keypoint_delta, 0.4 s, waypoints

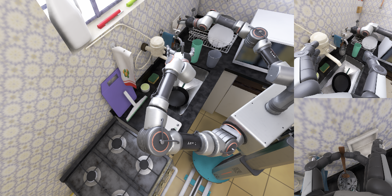R 203 707 1169, -67 26 70, 74 27 61, 7, tips 0 -14 129, 23 84 143, 0 10 131, -23 78 145. L 135 581 673, 4 26 96, 100 0 -4, 121, tips 0 70 145, 23 -69 147, 0 -69 147, -23 -69 147. Base. Camera 1070, -8 84 53, 100 9 0

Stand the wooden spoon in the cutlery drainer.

R501555502503510500493507491t500505497i500505496m500491495r500500500 L500500499505500500496500501t500501500i500500500m500500500r500500500 B500500500
